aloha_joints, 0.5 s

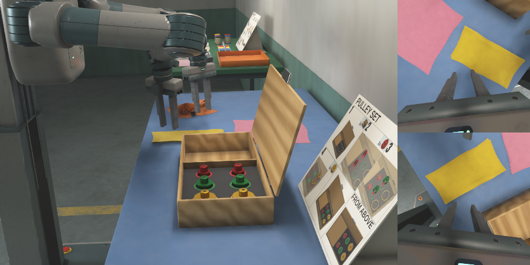R joints 87 16 -109 126 -109 73 -120, 416 5 886, 5 8 -100, 80 -60 -1, 44. L joints 76 44 -93 116 74 -78 21, 538 186 885, 6 -8 -99, -79 -61 0, 43. Torso joints 754. Base. Camera 519 -1494 1379, 0 94 -33, 100 -1 -4
[1.334, 0.776, -1.615, 2.030, 1.285, -1.361, 0.359, 0.33, 1.513, 0.287, -1.899, 2.194, -1.910, 1.272, -2.093, 0.34, 0.754, 0.000, 0.000, 0.000]

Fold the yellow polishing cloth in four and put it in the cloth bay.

[1.319, 0.785, -1.645, 2.103, 1.286, -1.319, 0.017, 0.33, 1.530, 0.262, -1.922, 2.039, -1.841, 1.153, -2.633, 0.34, 0.754, 0.000, 0.000, 0.000]
